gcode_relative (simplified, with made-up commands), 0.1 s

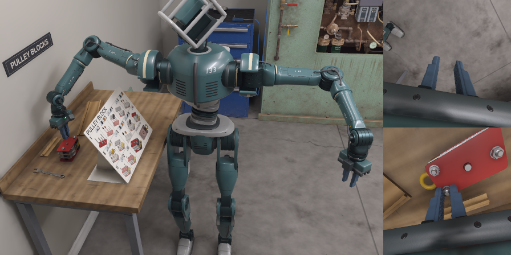R 134 -658 86, 0 0 -100, 98 -18 0, 12. L 309 622 101, 0 0 -100, 80 60 0, 26. Base. Camera 1389 223 1042, -81 -16 -56, -17 98 -4

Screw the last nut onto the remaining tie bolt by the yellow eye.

T1 G91 G1 X0.0 Y0.0 Z0.0 A0.0 B0.0 C-11.5 S9.3
